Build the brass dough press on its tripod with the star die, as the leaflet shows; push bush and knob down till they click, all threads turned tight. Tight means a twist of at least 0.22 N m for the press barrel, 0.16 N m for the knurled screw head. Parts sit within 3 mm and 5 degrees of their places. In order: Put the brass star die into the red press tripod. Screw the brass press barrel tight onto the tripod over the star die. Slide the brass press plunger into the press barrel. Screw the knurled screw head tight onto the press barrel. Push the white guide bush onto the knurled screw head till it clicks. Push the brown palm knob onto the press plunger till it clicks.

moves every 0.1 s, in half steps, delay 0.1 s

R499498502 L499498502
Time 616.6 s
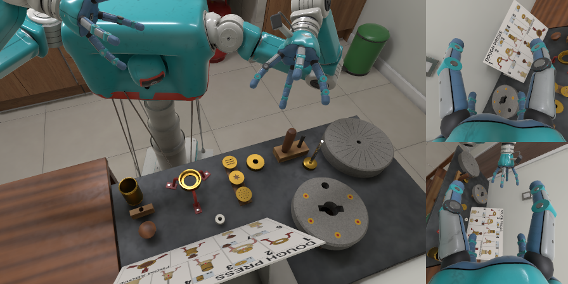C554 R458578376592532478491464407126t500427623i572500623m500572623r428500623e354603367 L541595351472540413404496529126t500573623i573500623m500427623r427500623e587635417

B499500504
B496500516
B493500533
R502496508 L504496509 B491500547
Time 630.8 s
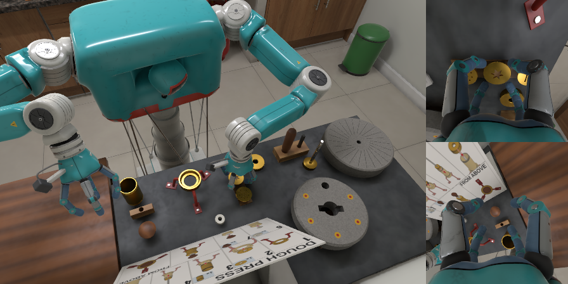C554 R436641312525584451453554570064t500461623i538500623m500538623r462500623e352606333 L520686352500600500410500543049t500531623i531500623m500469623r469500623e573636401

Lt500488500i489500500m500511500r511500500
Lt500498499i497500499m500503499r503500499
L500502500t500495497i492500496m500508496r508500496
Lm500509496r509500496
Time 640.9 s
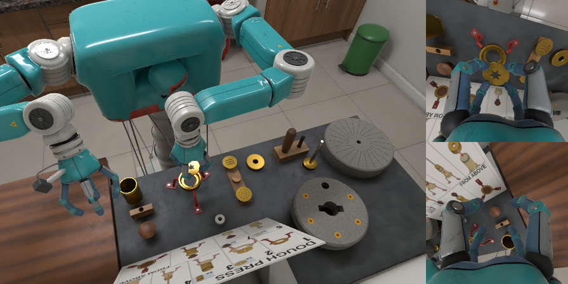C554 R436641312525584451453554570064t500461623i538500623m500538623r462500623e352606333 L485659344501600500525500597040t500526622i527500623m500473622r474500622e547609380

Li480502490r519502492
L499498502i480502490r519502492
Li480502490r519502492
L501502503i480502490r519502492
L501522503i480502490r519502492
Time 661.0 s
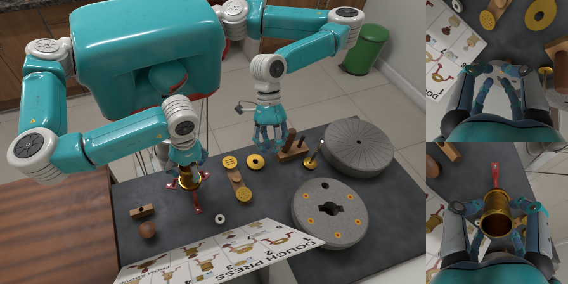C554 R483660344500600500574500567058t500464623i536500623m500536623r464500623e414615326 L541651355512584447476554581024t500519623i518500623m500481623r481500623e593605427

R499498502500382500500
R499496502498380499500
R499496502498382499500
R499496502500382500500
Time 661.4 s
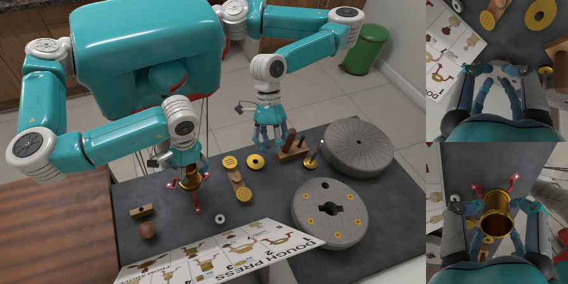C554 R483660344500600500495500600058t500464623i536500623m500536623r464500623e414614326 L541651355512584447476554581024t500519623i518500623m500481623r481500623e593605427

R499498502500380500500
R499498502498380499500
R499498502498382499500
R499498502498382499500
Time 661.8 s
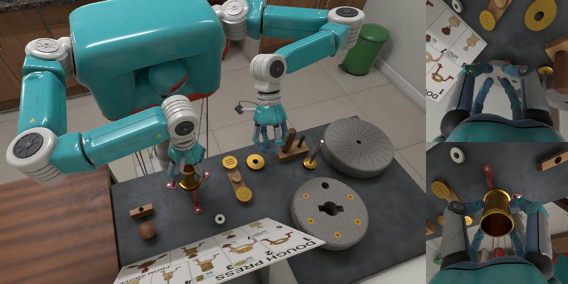C554 R483660344500600500426500567058t500464623i536500623m500536623r464500623e414614326 L541651355512584447476554581024t500519623i518500623m500481623r481500623e593605427

R500498500500382500500
R500496500500390500500t500504500i496500500m500496500r504500500e500494500
R501496503500430500500i495500500m500495500
Rt500504500i495500500r505500500
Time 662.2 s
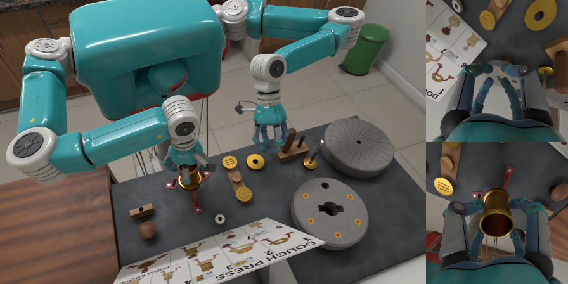C554 R484660344500600500401500490053t500467623i533500623m500533623r466500623e414614326 L541651355512584447476554581024t500519623i518500623m500481623r481500623e593605427

R499498502t500504500i495500500m500495500r504500500
R499498502498510499500t500504500i499500500m500500501r504500500
R499498502500548500500t500501500i498500499m500498500r501500500
R499498502500590500500t500506498i488500496m500489496r510500497
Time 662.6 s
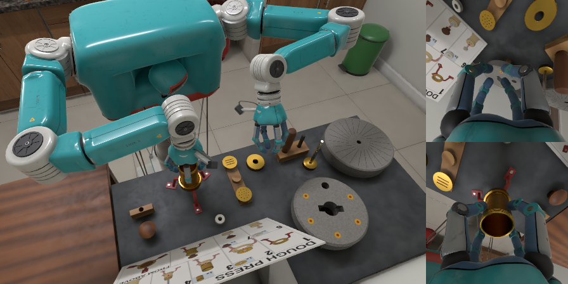C554 R484660344500600500400500503050t500469623i532500624m500532624r469500623e414614326 L541651355512584447476554581024t500519623i518500623m500481623r481500623e593605427

R499498502500610500500t500513495i478500492m500479492r519500493
R499498502500614500500t500517493i474500489m500474489r525500489
R499496502500614500500m500476490r524500490e498496499
R499496502500614500500
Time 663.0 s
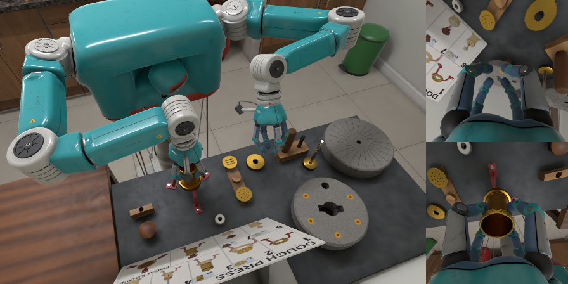C554 R484660344500600500427500569046t500470622i530500623m500530623r470500622e414615326 L541651355511584447476554581024t500519623i518500623m500481623r481500623e593605427

R499496502502614501500
R499496502502614501500i476500490
R499496502500614500500
R499496502500614500500
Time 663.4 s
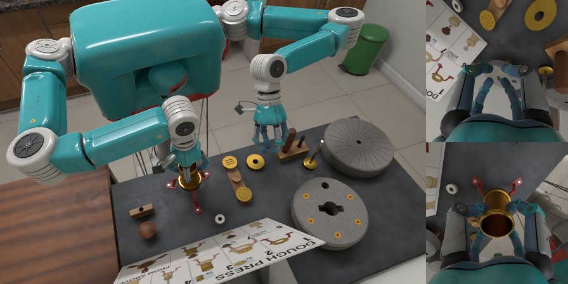C554 R484660344500600500515500599046t500470622i530500623m500530623r470500622e414614326 L541651355512584447476554581024t500519623i518500623m500481623r481500623e593605427

R499496502500614500500
R499496502500614500500e500494500
R499496502500614500500
R499496502500614500500
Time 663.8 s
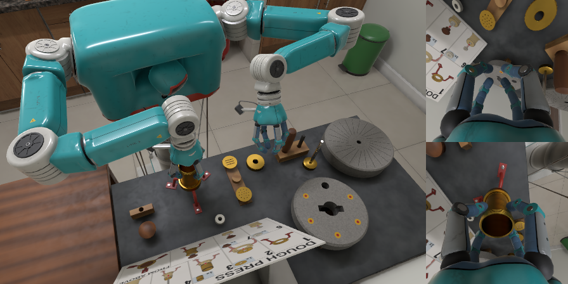C554 R483660344500600500584500554046t500470622i530500623m500530623r470500622e414614326 L541651355512584447476554581024t500519623i518500623m500481623r481500623e593605427

R499496502501614498500
R499496502501614498500
R499496502502614501500
R499496502502614501500
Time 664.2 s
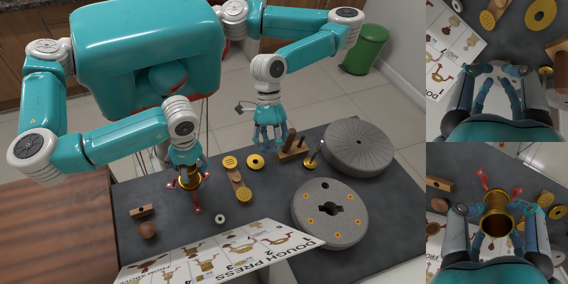C554 R483660344500600500598500482046t500470622i530500623m500530623r470500622e414615326 L541651355512584447476554581024t500519623i518500623m500481623r481500623e593605427

R499496502500614500500e500496500
R499496502500612500500
R499496502500602500500
R499496502500590500500
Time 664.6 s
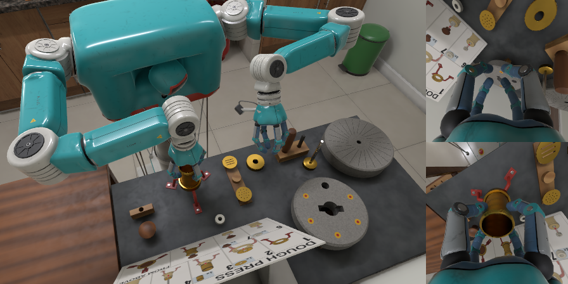C554 R483660344500600500553500415046t500470622i530500623m500530623r470500622e414615326 L541651355512584447476554581024t500519623i518500623m500481623r481500623e593605427

R499496502500574500500
R499496502500558500500
R499496502500542500500
R499496502500530500500
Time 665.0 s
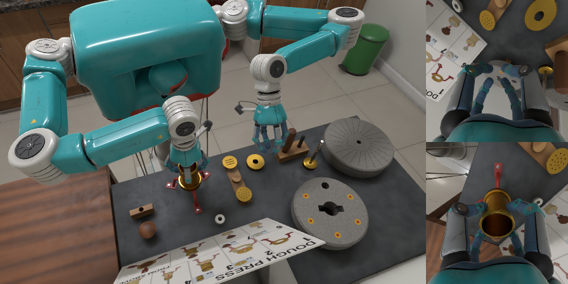C554 R483660344500600500503500400046t500470622i530500623m500530623r471500622e414615326 L541651355512584447476554581024t500519623i518500623m500481623r481500623e593605427

hold
R499496502498508499500
hold
hold
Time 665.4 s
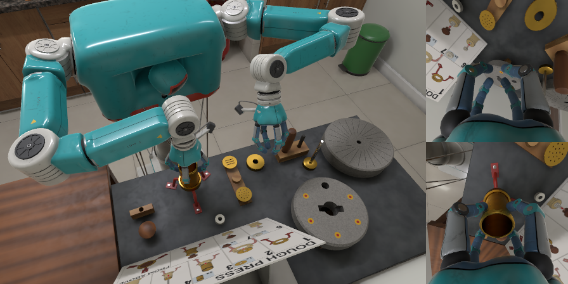C554 R483660344500600500497500400046t500471622i530500623m500530623r471500622e414615326 L541651355512584447476554581024t500519623i518500623m500481623r481500623e593605427

Rt500512496i481500493m500481493r518500493 L528496508
R499496502500504500500t500504499i493500498m500493498r506500498 L560494517507498500500
R499496502500502500500t500499500i501500500m500501500r499500500 L592490522529498502500
R499492502t500498500i502500500m500502500r498500500 L614488524549498505500
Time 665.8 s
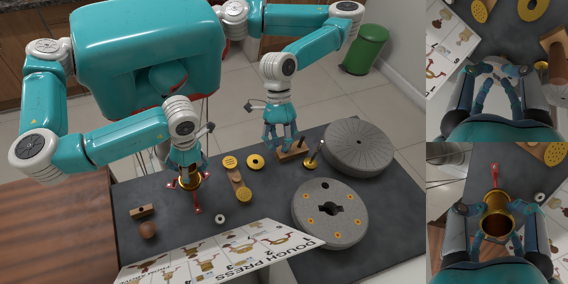C554 R483660344500600500498500400048t500470622i531500623m500531623r469500622e414615326 L553651358512589456475546585024t500519623i518500623m500481623r481500623e595603436

R499470502500506500500t500497500i503500500m500503500r497500500 L623486525559498511500
R497446498499512497500t500500499i499500500m500499500r500500499 L618488526560500514500
R483428482493516489500t500498500i502500500m500502500r498500500 L594488523545502514500
R462426462485518479500i503500500m500502500r498500500 L568492516528502512500
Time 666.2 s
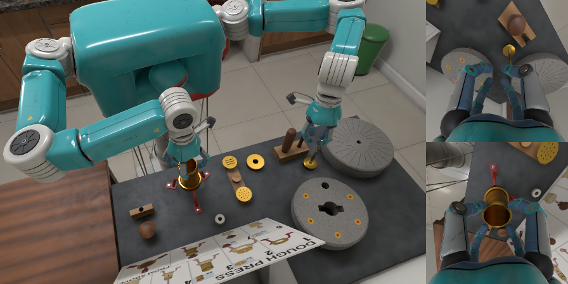C554 R482650342504600498490498400051t500468622i532500623m500532623r468500622e412610325 L578649364503600495472506596024t500519623i518500623m500481623r481500623e595601437

R441448440475518468500t500497501m500503500r497500501e391474482 L536494511
R428480422468520461500m500503500r497500501e365500486
R419502414462522460500e357520498 L499496502501498498500
R419512414460524466500t500499500i501500500e364528510
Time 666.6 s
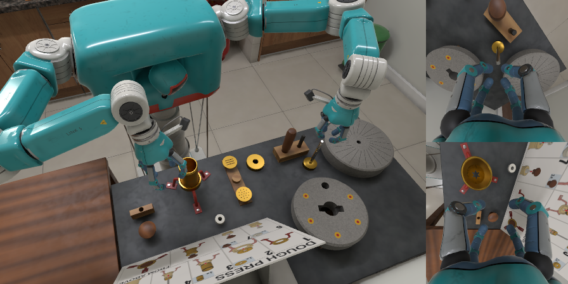C554 R468645326528592473472481406057t500465623i535500623m500536623r465500623e385609323 L582649365500600500472500596024t500519623i518500623m500481623r481500623e595601437

R424514415469522478500t500499500r499500500e387516519
R426518414480522490500
R426520414488522497500
R430518416492520502500 L500498500
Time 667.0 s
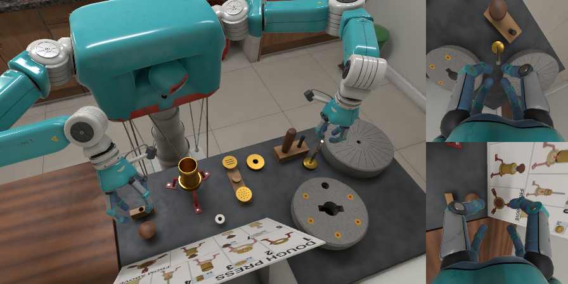C554 R454648309531583454456469415058t500464623i536500623m500536623r464500623e368612326 L582649365500600500472500596024t500519623i518500623m500481623r481500623e595601436

R443512433495514504500
R460506454498510503500
R479502477
hold
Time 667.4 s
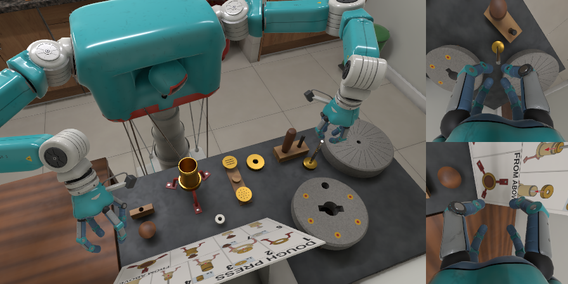C554 R442651296525582449449466421059t500464623i536500623m500536623r464500623e358613330 L583649365500600500472500596024t500519623i518500623m500481623r481500623e595601436

hold
hold
L496516507
L494536510
L496548510
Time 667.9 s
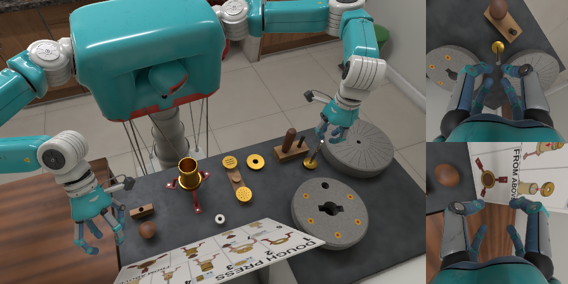C554 R442651296525582449449466421059t500464623i536500623m500536623r464500623e358613330 L582652366500600500472500596024t500519623i518500623m500481623r481500623e595602437

L500548504
L499540502
L499528502
L499512502
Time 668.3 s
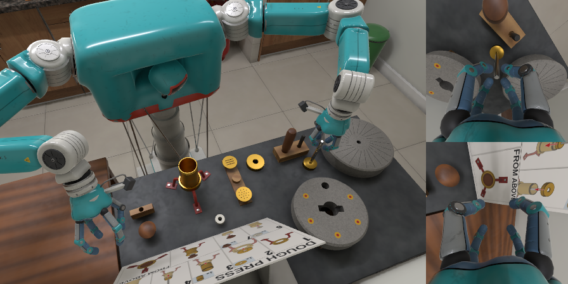C554 R443651296525582449449466421059t500464623i536500623m500536623r464500623e358613330 L582661366500600500472500596024t500519623i518500623m500481623r481500623e596606438

hold
hold
Lt500496500i496500500m500504500r504500500
Lt500495500i495500500m500505500r505500500
Lt500495500i495500500m500505500
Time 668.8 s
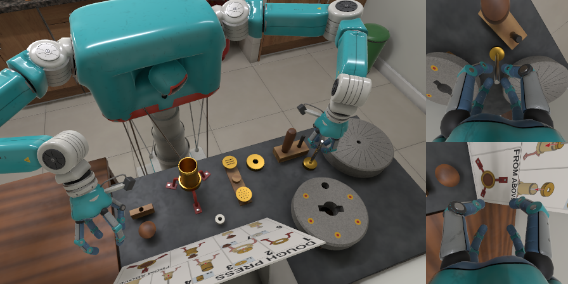C554 R442651296525582449449466421059t500464623i536500623m500536623r464500623e358613330 L582663366500600500472500596021t500517623i517500623m500483623r483500623e596606438

Lt500495500i495500500m500505500r505500500
Lt500495500i495500500m500505500r505500500
Lt500495500i495500500m500505500r505500500
Lt500495500i494500500m500506500r505500500
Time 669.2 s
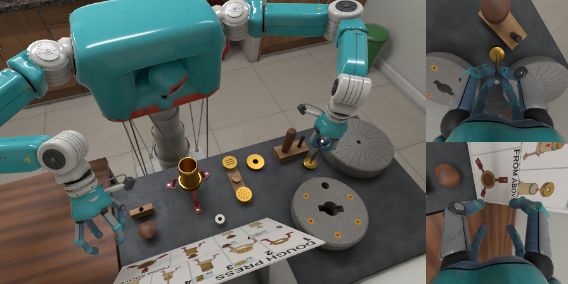C554 R442651296525582449449466421059t500464623i536500623m500536623r464500623e358613330 L582662366500600500472500596010t500511623i512500623m500488624r488500623e596606438

Lt500499500i496500500m500506500r506500500
Lt500495497i493500496m500508496r507500496
Lt500487491i482500487m500519487r518500487
Lt500480486i472500478m500527478r527500478
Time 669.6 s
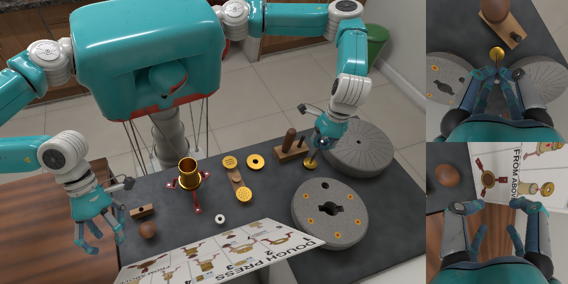C554 R442651296525582449449466421059t500464623i536500623m500536623r464500623e358613330 L582662366500600500472500596006t500510624i510500624m500490624r490500624e596606438

Lt500479485i471500477m500529476r528500477
Lt500480487m500528478r527500479
Li472500478
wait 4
L499494502
hold
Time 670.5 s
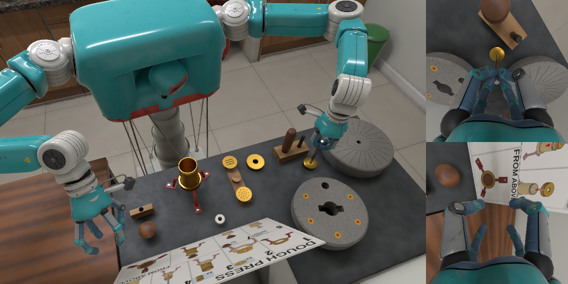C554 R443651296525582449449466421059t500464623i536500623m500536623r464500623e358613330 L582663366500600500472500596004t500508623i509500623m500491623r492500622e596606438

hold
L499482502
L499468502
L497450501e497476501
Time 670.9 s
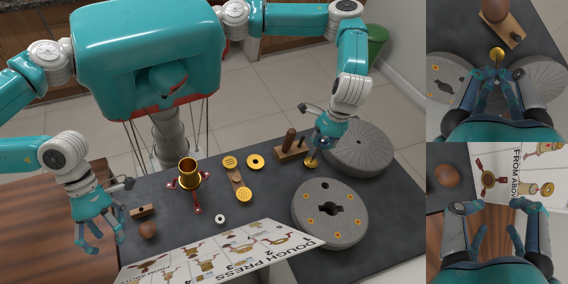C554 R443651296525582449449466421059t500464623i536500623m500536623r464500623e358613330 L582661366500600500472500596004t500508623i509500623m500491623r492500622e596606438

L494434501
R499498502 L487416499
L476404497
L456396491
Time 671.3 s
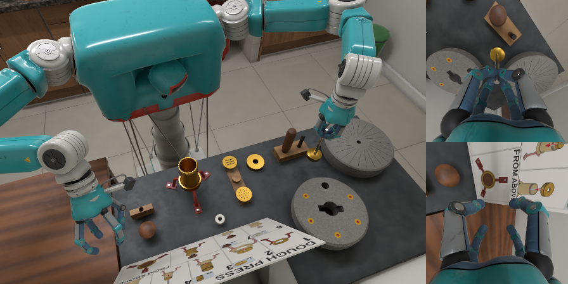C554 R443651296525582449449466421059t500464623i536500623m500536623r464500623e358613330 L579643366500600500471500596004t500508623i509500623m500491623r492500622e595598436

L435398488
L415414485
L401432481e471464444
L390450476e464462440
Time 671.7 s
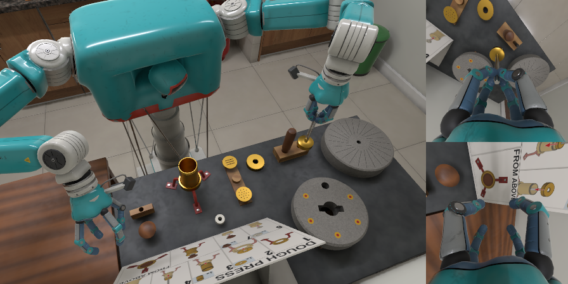C554 R443651296525582449449466421059t500464623i536500623m500536623r464500623e358613330 L565627363500600500471500596004t500508623i509500623m500491623r492500622e591593429

L384464475e458460439
L381472475e453466435
L381476475e446474428
L381478475e440478430
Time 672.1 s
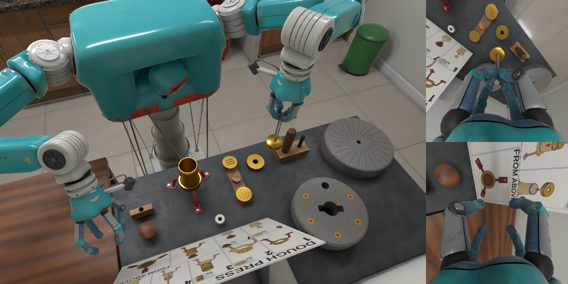C554 R443651296525582449449466421059t500464623i536500623m500536623r464500623e358613330 L536619356500600500471500596004t500508623i509500623m500491623r492500622e579584412

L379478474e432476432
L381476475
L381478475
L384480475
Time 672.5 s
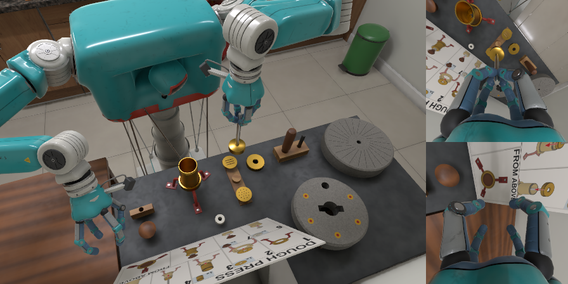C554 R443651296525582449449466421059t500464623i536500623m500536623r464500623e358613330 L513616351500600500471500596004t500508623i509500623m500491623r492500622e567580400

L388484475
L400490480
L416498483
L442508487
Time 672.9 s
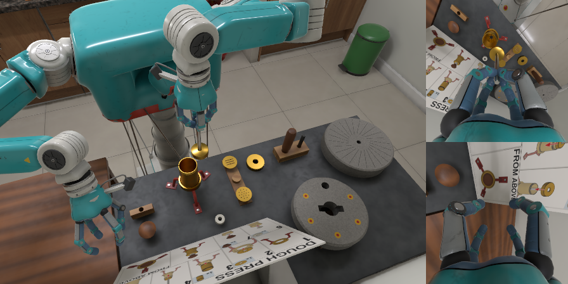C554 R442651296525582449449466421059t500464623i536500623m500536623r464500623e358613330 L488614345500600500471500596004t500508623i509500623m500491623r492500622e545577388

L464514494t500480486i473501479m500528478r526501480
L484516499
L496516502
L501512503
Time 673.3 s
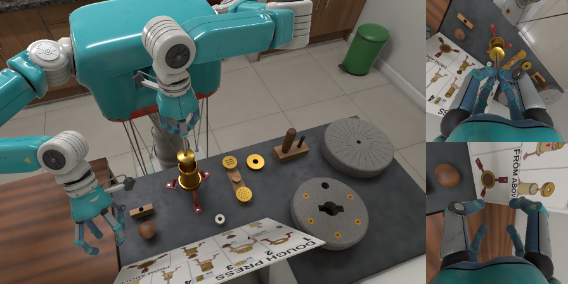C554 R443651296525582449449466421059t500464623i536500623m500536623r464500623e358613330 L483618344500600500472500596004t500508623i509500623m500491623r491500622e541579386

L502508501
hold
L499498502
hold
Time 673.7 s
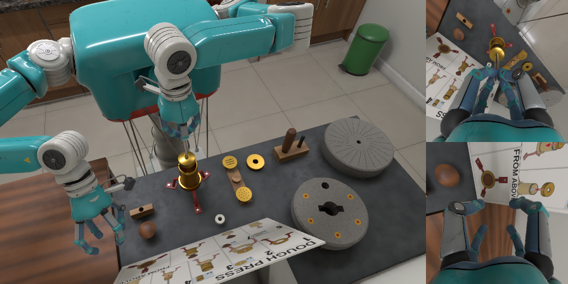C554 R443651296525582449449466421059t500464623i536500623m500536623r464500623e358613330 L484620344500600500472500596004t500508623i509500623m500491623r492500622e542580385

hold
hold
hold
L500498504
